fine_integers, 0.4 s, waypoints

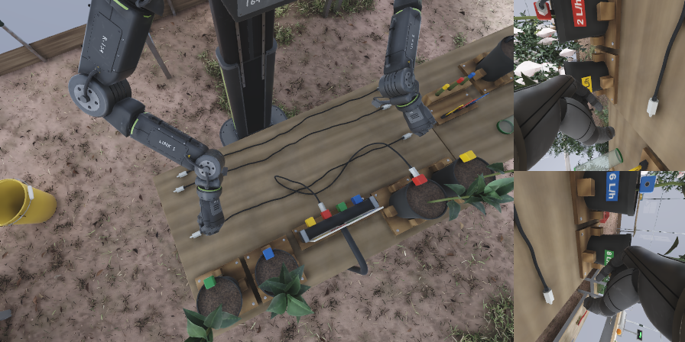R 441 -377 107, 13 -70 -70, 98 21 -3, 17, tips 13 19 104, 13 60 105, 5 37 62, -8 34 56, -18 32 50. L 437 373 103, 12 73 -67, -97 22 6, 17, tips 12 -18 104, 12 -60 105, 6 -36 62, -8 -34 55, -18 -33 50. Base. Camera 548 -242 809, -26 10 -96, 42 91 -2
44132,-37676,10663,15321,19174,-6723,1717,1280,1870,10450,1264,6035,10508,539,3659,6220,-835,3373,5557,-1803,3234,5009,43731,37319,10317,-14943,19147,7277,1709,1233,-1848,10447,1241,-6019,10490,555,-3615,6195,-833,-3425,5510,-1798,-3309,4990,0,0,0

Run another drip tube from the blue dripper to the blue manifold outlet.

43878,-42015,5771,17557,17657,-7340,1655,1206,1789,10453,1261,5992,10503,536,3637,6177,-849,3360,5471,-1765,3272,4979,43601,37613,5734,-17600,17572,7319,1605,1221,-1814,10448,1235,-5980,10487,552,-3618,6208,-837,-3439,5486,-1778,-3311,4995,40,29,3
